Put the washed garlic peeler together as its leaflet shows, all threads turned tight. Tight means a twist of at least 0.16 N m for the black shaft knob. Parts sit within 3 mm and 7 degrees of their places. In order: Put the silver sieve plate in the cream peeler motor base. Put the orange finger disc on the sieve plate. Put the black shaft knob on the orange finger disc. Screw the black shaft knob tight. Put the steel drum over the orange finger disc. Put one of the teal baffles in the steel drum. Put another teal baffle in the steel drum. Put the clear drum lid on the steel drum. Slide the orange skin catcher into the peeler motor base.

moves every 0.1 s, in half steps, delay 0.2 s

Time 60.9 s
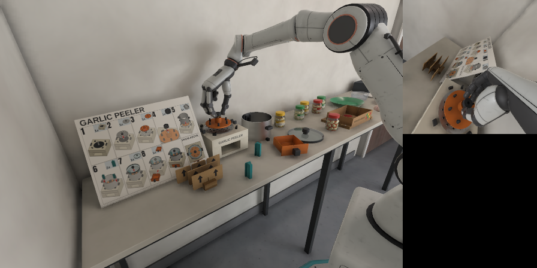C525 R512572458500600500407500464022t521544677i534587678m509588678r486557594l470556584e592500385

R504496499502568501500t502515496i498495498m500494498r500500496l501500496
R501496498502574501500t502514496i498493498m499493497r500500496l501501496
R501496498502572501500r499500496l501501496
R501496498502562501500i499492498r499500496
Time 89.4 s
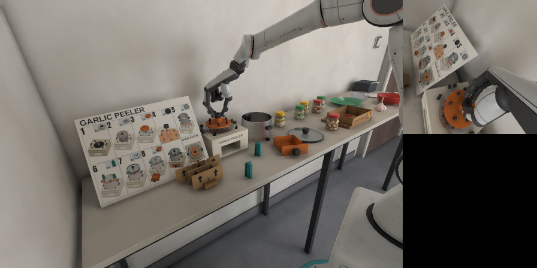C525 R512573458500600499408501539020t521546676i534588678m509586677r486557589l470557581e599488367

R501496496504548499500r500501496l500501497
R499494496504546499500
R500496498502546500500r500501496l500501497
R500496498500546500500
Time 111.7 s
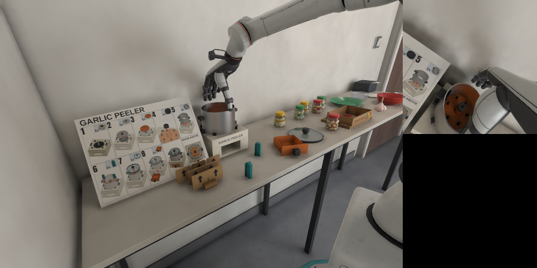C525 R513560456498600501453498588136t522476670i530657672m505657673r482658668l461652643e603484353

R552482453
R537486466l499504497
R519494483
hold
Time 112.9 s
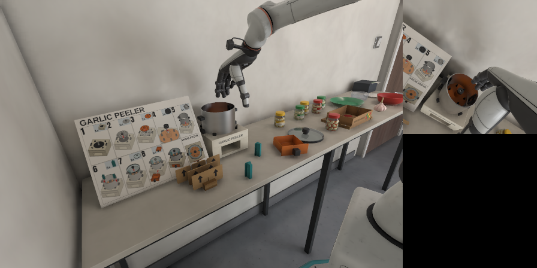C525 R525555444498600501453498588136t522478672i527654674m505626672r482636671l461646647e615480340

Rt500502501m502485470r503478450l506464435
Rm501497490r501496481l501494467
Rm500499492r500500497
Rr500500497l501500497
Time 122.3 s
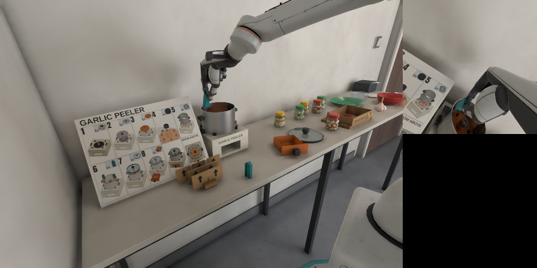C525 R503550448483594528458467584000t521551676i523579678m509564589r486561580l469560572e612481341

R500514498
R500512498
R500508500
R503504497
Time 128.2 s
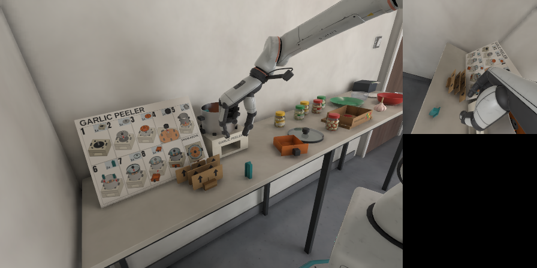C525 R526578409499600502402499482026t521534677i522600679m509562605r486557594l470555585e616480340

R511534487498488499500
hold
hold
R502500500498500499500
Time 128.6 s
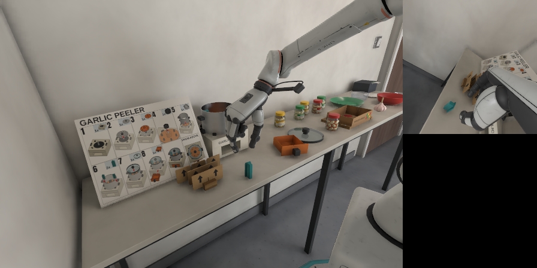C525 R530587403499600501407500463026t521534677i522600679m509562605r486557594l470555585e614481342

hold
hold
hold
R510512483500498500500
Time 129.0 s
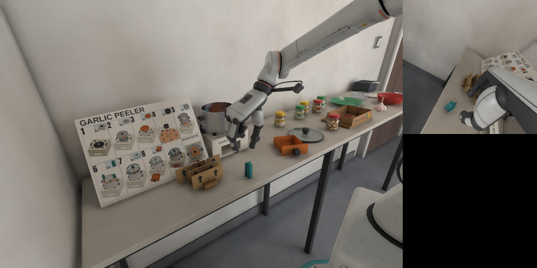C525 R531587403500600500407500463026t521534677i522600679m509562605r486557594l470555585e614481343

R517524469
R518534465500496500500
R515536470
R510538483
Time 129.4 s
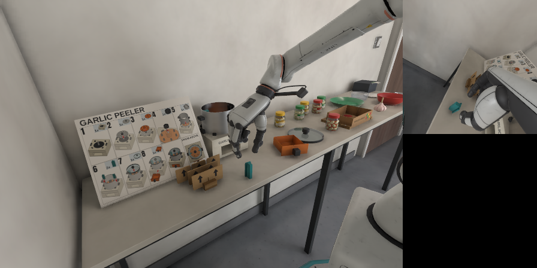C525 R533591399500600500407500462026t521534677i522600679m509562605r486557594l470555585e615480341

R505534495
R502528500
R500520500
R502510500
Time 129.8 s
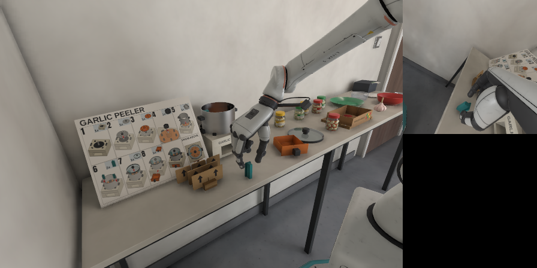C525 R534599395500600500408500461026t521534677i522600679m509562605r486557594l470555585e615481342

R502502500
hold
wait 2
R500500500
hold
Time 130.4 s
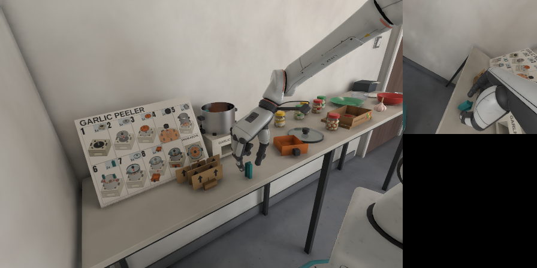C525 R534601395500600500408500461026t521534677i522600679m509562605r486557594l470555585e614481343

R500500500
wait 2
Rt500506500i499493500
hold
Rt500505500i500493500
Rt500505500i501492500
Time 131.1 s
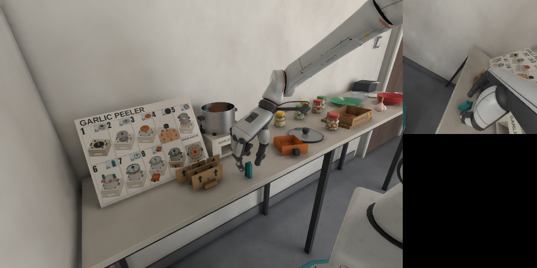C525 R534601395500600500408500461021t521537677i521597679m509562605r486557594l470555585e613481343

Rt500504500i501492500
Rt500504500i501492500
Rt500505500i501493500
Rt500505500i501493500
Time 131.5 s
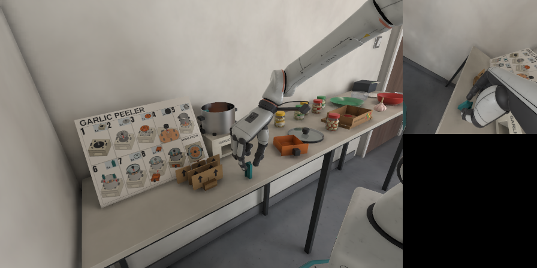C525 R534601395500600500408500461011t521542677i522588679m509562605r486557594l470555585e613481343

Rt500505500i501493500
Rt500505500i501493500
Rt500502500i500496499
Rt500505498i500493497m500500499r500500499l500500499
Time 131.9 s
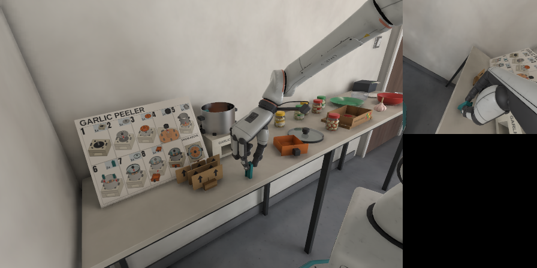C525 R534601395500600500408500461002t522548677i523580679m509562605r486557594l470555585e613481343

Rt501511496i502488495m500500496r500500496l501501496
Rt502518494i502489495m500500495
Rm500500495r500500496l501501496
Rm500500496r500500496l501501496
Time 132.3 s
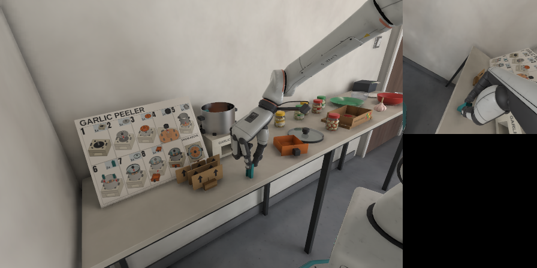C525 R534601395500600500408500461001t521546677i524574678m509562604r486557592l470556583e613481343

R500486502t502514496i502486494m500500496r500500496
R501464506500504502500m500500496r500501496l500501497
R499444515501514504500m500500496r500501496l500501497
R499432529499526504500m500500496r499501496l500501497
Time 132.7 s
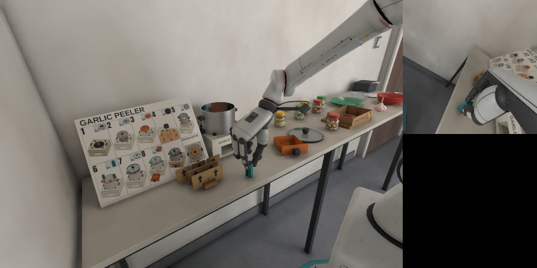C525 R534600396500600500408500461000t521550676i523578679m509562598r486557587l470557578e614481343

R497426540498534507500m500500496r499501496l500501497
R498424544498536509500m500501496l500501497
R498424542498536509500m500501497r500502498
R498424542500536508500
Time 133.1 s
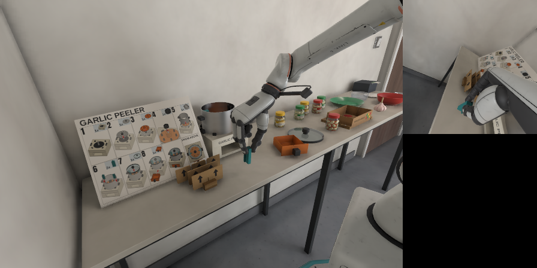C525 R533586401496600499403496478000t521550676i523577678m509562593r486558582l470558574e619480336

R497424540502536508500
R498424542502536508500r499502499
R498424542502536508500
R496424544502536508500
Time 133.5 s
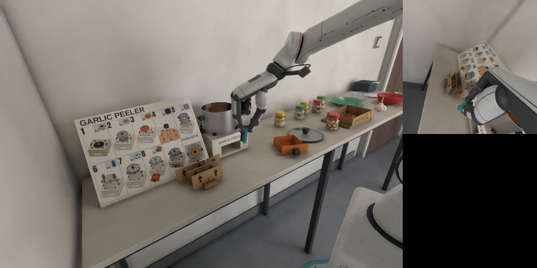C525 R532570411490599500401490505000t521550676i523577678m509564590r486560580l469559572e623481329

R495426547504536507500
R496434550504538507500
R494442553506538507500
R493454555506536507500
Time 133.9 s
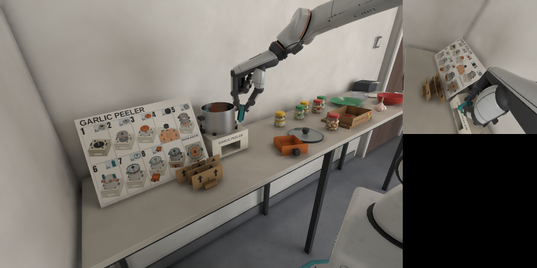C525 R531554421485599504407484532000t521550676i523577678m509564590r485561580l469559572e625481324

R491468558506536507500
R492480562508538506500
R491492566507536504500
R490502570507536504500
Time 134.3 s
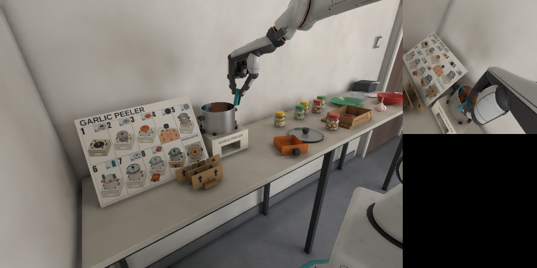C525 R529543434482598511420479557000t521550676i523577678m509564590r485561580l469559572e626481325

R489512573509536504500
R489512573509534504500
R491514564509530504500
R492520545507520502500
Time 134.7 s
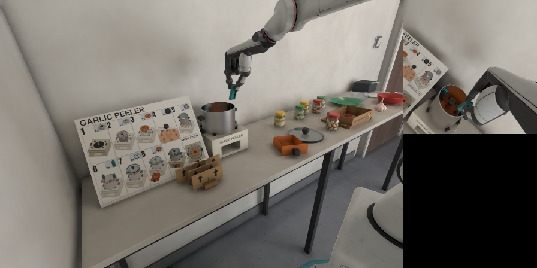C525 R527543449483597520440474575000t521550676i523577678m509564590r485561580l469559572e622480331

R496522526506512501500
R498516511
hold
hold
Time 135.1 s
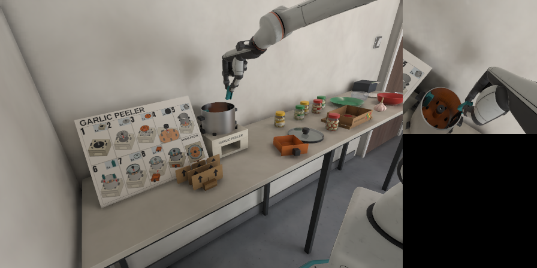C525 R525546460484595526453470583000t521550676i523577678m509564590r485561580l469559572e618480337

hold
hold
hold
R504500499
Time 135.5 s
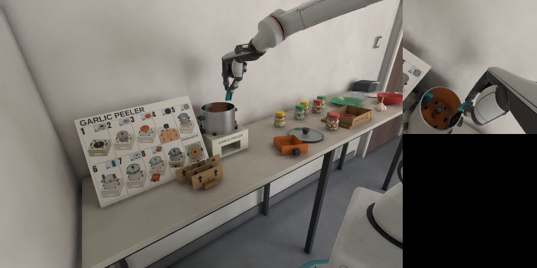C525 R525547460485595527454469583000t521550676i523577678m509564590r485561580l469559572e617480337

hold
hold
R502498500
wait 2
R502504500499504502500
R502514501499510502500
R500518502500512502500
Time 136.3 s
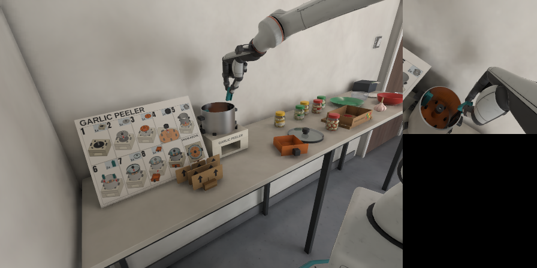C525 R526547460485595527454469583000t521550676i523577678m509564590r485561580l469559572e618480337

R500518502501510504500
R502514501500506502500
R504512501
R504510501
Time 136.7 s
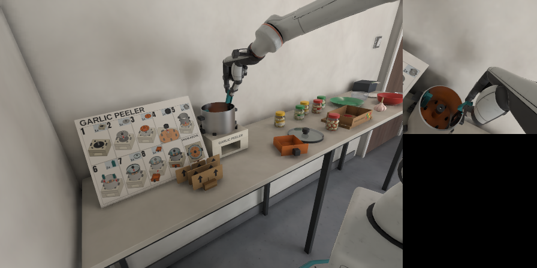C525 R526551461485595528461468586000t521550676i523577678m509564590r485561580l469559572e617480338

R502510500
R503506497
R505502495
R502500501493500498500
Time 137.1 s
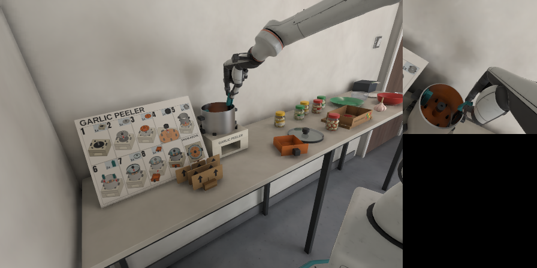C525 R526554461485595528462468587000t521550676i523577678m509564590r485561580l469559572e617480338

R496500509484500492500
R492502516476500487500
R490502517474500486500
R492504516476500487500
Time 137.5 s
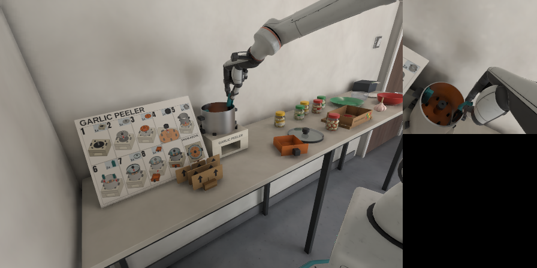C525 R526554462488597523461474588000t521550676i523577678m509564590r485561580l469559572e615480341

R493504514481500490500
R496502509488500495500
hold
R502498500500500500500
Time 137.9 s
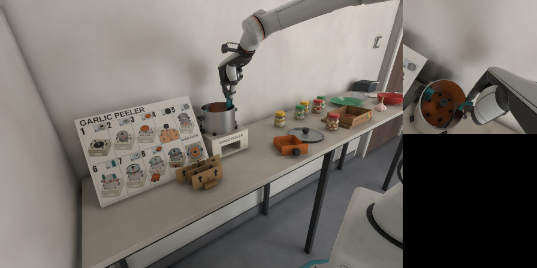C525 R524556464497600505459494591000t521550676i523577678m509564590r485561580l469559572e607482351

hold
hold
R500510500500500500500t503513497
R500528500498500499500
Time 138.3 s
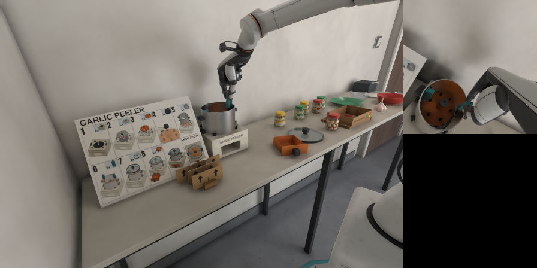C525 R524556465498600503459496591000t521550676i523577678m509564590r485561580l469559572e606483353

R499540502
R499538502498500499500
R500526500
hold
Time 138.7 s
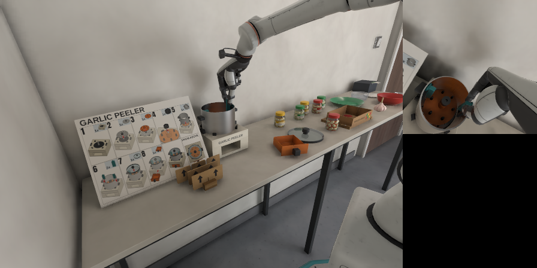C525 R524563465499600501459498591000t521550676i523577678m509564590r485561580l469559572e605483354

hold
Rt502509497i502491497
R501504498t500502499i500498499
Rt500499500i500501500
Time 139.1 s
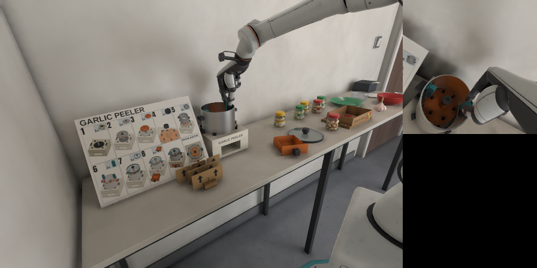C525 R524564465499600502459498591000t521549677i523577678m509564590r485561580l469559572e604484355

Rt500499500i500502500
Rt501498500i500502500
Rt500498500i499503500
Rt500495500i498510500m500500503r500499502l500499502
R504500499t500497500i498512500m500499507r500500505l501496504
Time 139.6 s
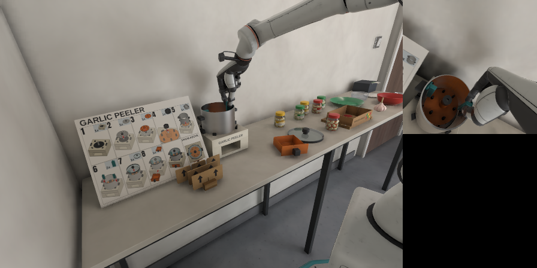C525 R524564465499600502459498591003t521547677i523578678m509564590r485561580l469559572e604484355

R504480499t500499500i498512501m500499505r500498505l501497507
R508458500t500502500i499504501m500499509r500497509l501499504
R531452501i500499500m500499507r500498507l501500503
R554468502t500502500m499500507r500499507l501500502
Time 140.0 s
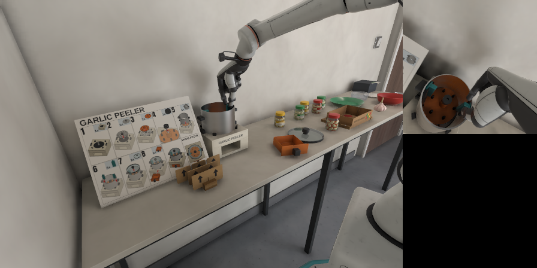C525 R524563465500600501459499591011t521543677i522589678m509563596r485560584l469556577e604484355

R560482502r500500503l500500502
R549494501i500499500m500500503r500500502l500500502
R529498499i500499500m500500502r500500501l501500502
R510498500l501500502
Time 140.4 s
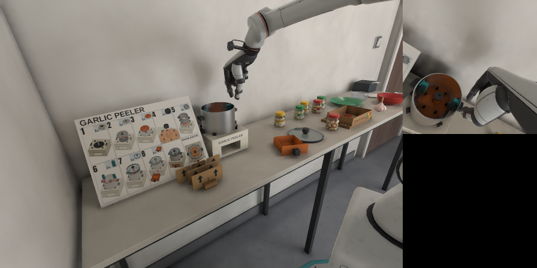C525 R533556466499600501459498591008t521546677i522588678m509562604r486557593l469556580e609482351

Rm499500500l501500503
hold
hold
Ri501500500
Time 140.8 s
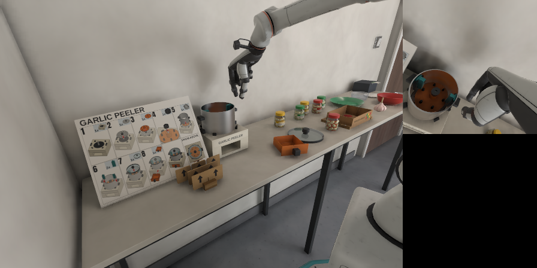C525 R536556466499600501459499591008t521546677i522588678m509562605r486557594l470556583e610482350

Rt500498500i501503501m499500501
Rt500486503i501516503m499501516
Rt500465504i502533504m498514545
Rt500451500i507542501m499555565
Rt501458496i510541496m498582551
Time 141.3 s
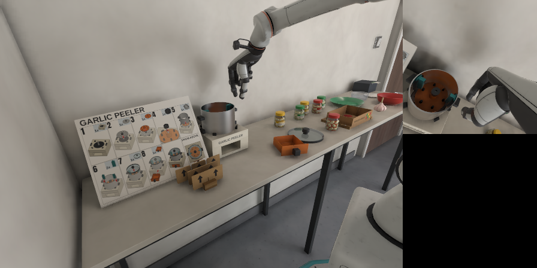C525 R536556466500600501459499591014t521542677i523592679m508561610r486557594l470556584e610482350

Rt500472495i509526496m502558525
Rt500487497i504515497m503531502
Rm503513499
hold
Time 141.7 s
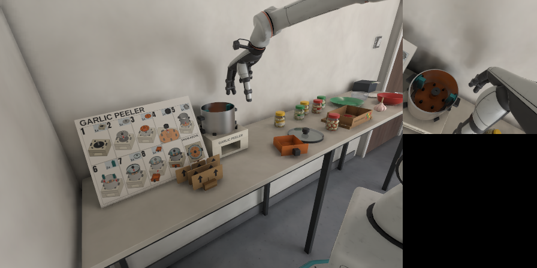C525 R536556466500600501459499591129t522490677i533644678m506636679r486557594l470556584e610482350

hold
R527510500t500505502i500495501m500491500
R556520503t500511502i500489501m500488500
R583530505t500511501i500490500m500488500
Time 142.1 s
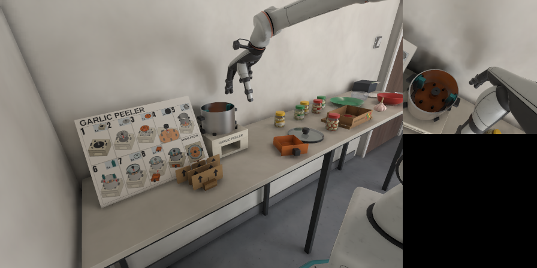C525 R536556466500600501459499591136t521484675i534648677m509649678r486557594l470556584e610482350

R596534504500498500500t500511500i500494498m500489500
R604538504t500507500i500493499m500488500
R602536506i500489500m500488500
R602538506500498498500t500503498i500488500m500488500
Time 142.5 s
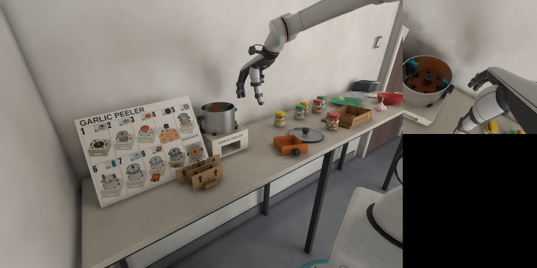C525 R552562467499600501459499591116t521497678i534635678m509634678r486557594l470556584e614481346

R602540506t500509500i500489500m500488500
R602540504t500511500i500488500m500488500
R602538504500500498500t500512500i500488500m500495500
R602538506t500510500i500495500m500495500
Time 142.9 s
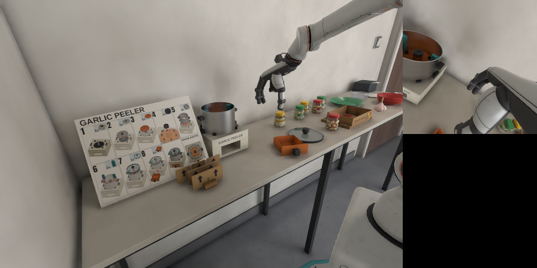C525 R574571468499600501457499590094t521504677i534621678m509618678r486557594l470556584e617481343

R602540506500498498500t500511500i500495500m500496500
R600540505t500503500i500499500m500499500
R602540504t500502500i500496500m500498500r500500499l500500499
R602538504499500496500t500501500i500498500m500499500r500499500l500500501
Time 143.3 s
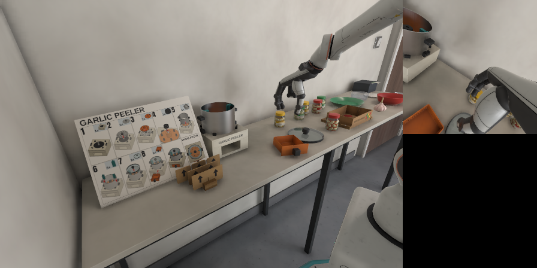C525 R596579469499600501457499590070t521518677i534611678m509609678r486557594l470556584e619481344

R594538504t500505500
R568538502500498498500t500501500r500500501l501500501
R537534501t500505499i500497499m500497499r500501499l501500499
R512520499t500502500i500501500m500501500r500501500l501500500
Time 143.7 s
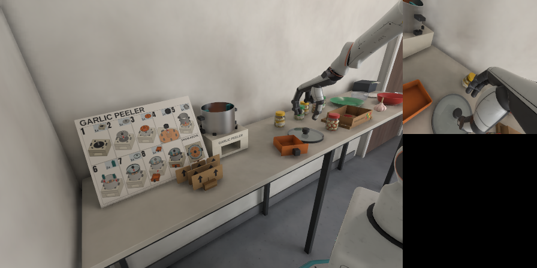C525 R618588471499600500456500590065t521521677i534607678m509608678r486557594l469555585e622481350

R504506499t500504500i500499500m500499500l500500499
Rt500501500i500502500m500501500l500500501
Rl501500500
Ri500501500m500501500l501500500
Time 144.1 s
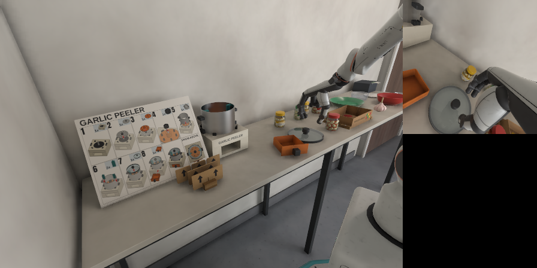C525 R623593471499600500455500589061t521525677i534607678m509607678r486557594l470556585e623482354

hold
R498498499
hold
R498498499
hold
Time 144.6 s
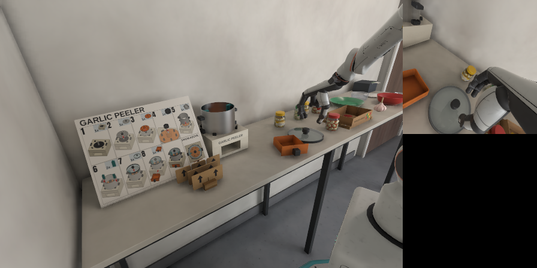C525 R623593471500600500455500590061t521526676i534608678m509608678r486558594l470556585e623482353

hold
hold
R488512495t500505500i500495500m500495500
R477528489t500510500i500489500m500489500
R477538489t500503500i500499500m500499500
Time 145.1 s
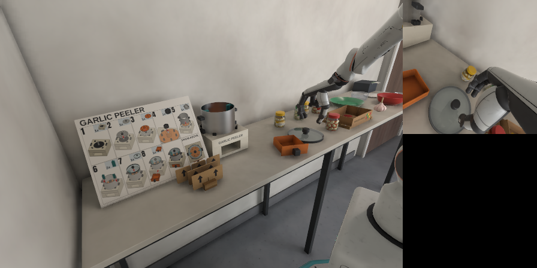C525 R623593471500600500455500590060t521526676i534608678m509608678r486558594l470556585e623482353

R484538494t500507499i500498499m500498499r500500497l500500497
R491534496t500501500i500496500m500496500r500499500l500499500
R495532497t500502500i500496500m500496500l500500501
R500524500t500502501i500497501m500496501r500500502
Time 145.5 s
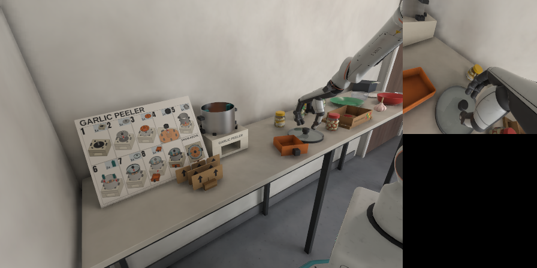C525 R618601469500600500455500589046t522534676i534602677m509602677r486557592l470556583e623482355

R500518498t500502500i499500500m500499500r500501500
R500510498t500508499i500497499m500497499r500501497l500501497
R500502498t500501500i500499500m500499500r499500500l501500500
Rt500499500r500500501l500500501
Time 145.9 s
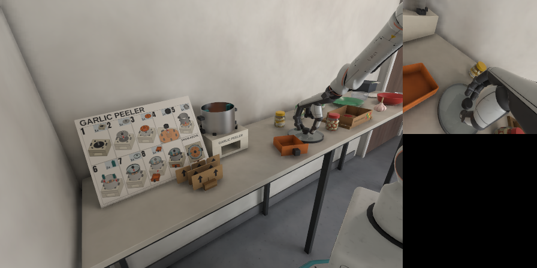C525 R618606469500600500455500590040t522536676i533598678m509597678r486557594l470556585e623483358

Rm500501501
Rt500501500i500498500m500498500
Rt500504500i500495500m500495500
Ri500495500m500495500
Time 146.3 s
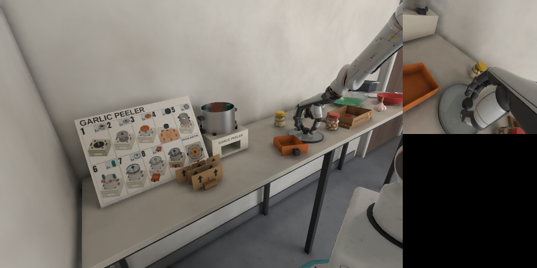C525 R618606469500600500455500590038t522537676i533597678m509596678r486557594l469556585e623483358

Rt500503500i500495500m500495500
Rt500503500i500495500m500495500
Ri500495500m500495500
Rt499503500i500495500m500499500
